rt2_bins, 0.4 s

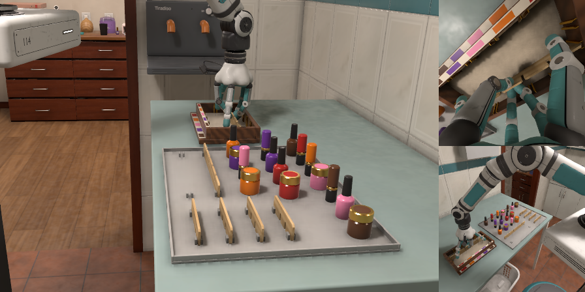R 506 435 44, -1 2 -100, 98 22 0, 2, tips 0 -7 146, 89 -29 145, 6 8 147, -6 8 148, -99 -32 140. Base. Camera 569 -847 394, -7 94 -33, 100 9 3

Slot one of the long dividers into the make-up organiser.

0 128 127 130 128 128 128 249 129 120 132 128 128 128 133 137 133 123 134 132 128 128 128 128 128 128
